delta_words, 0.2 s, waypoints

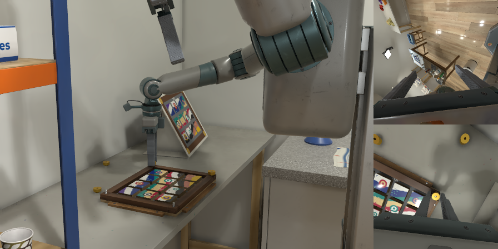R -118 496 1540, 0 100 0, 8 0 100, 32. L -31 20 775, 23 64 -74, 20 71 67, 128. Base. Camera 539, 0 23 97, 100 -1 0

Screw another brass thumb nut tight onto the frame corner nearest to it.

R right 0 ccw 1 L right 0 tipaway 0 B500500500
